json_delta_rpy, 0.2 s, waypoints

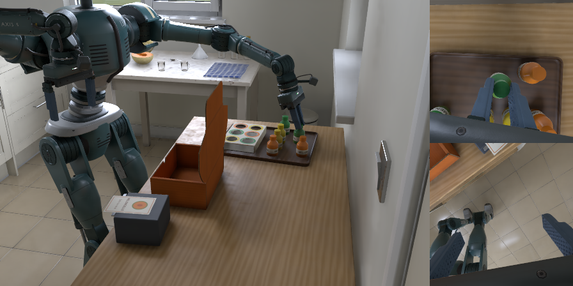R 336 -357 1139, 0 0 -100, 0 -100 0, 110. L 677 298 943, 35 2 -94, 7 -100 0, 21. Base. Camera 1224 -1067 1536, -50 76 -42, 84 54 -1

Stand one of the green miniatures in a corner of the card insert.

{"right": {"position": {"x": -0.7, "y": 0.0, "z": 0.4}}, "left": {"position": {"x": -2.1, "y": -1.4, "z": 42.5}, "rotation": {"roll": 0.0, "pitch": 0.1, "yaw": 0.0}, "grip": 0.16}, "base": {"forward": -0.2, "left": 0.1, "turn_left": 0.0}}
